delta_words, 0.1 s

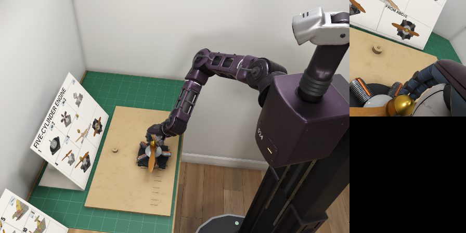R -36 1070 839, -5 100 -4, -75 -1 66, 23, tips 14 20 105, 20 56 106, 5 55 106, -9 36 47, -18 35 43. Base. Camera 1179, 4 73 68, 100 -5 0

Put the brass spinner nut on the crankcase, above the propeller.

R down 1 near 1 ccw 3 close 15t500502500i500499500m500500500r500500500l501499501 B500500500
